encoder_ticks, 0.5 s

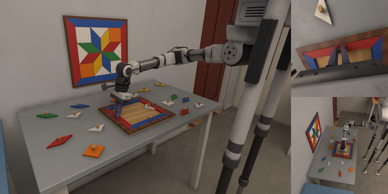R joints 15 79 -98 106 -103 73 2, 616 345 37, 1 21 -98, 100 -1 0, 12. Torso joints 646. Base. Camera -56 736 449, 70 -60 -38, -64 -77 3
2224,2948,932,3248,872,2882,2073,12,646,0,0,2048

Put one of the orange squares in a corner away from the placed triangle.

2225,2948,940,3252,874,2890,2073,26,646,0,0,2048
